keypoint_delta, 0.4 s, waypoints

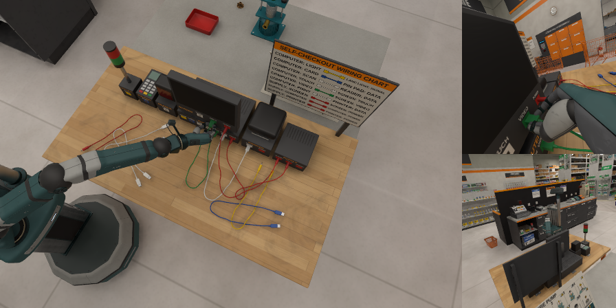R -90 1099 534, 35 45 82, 92 0 -39, 4, tips 16 34 123, 15 61 125, 7 45 63. Base. Camera 2088, 0 94 35, 100 0 0

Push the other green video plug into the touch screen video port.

R501500505504500499496500502t502511496i502489495m500500500 B500500500
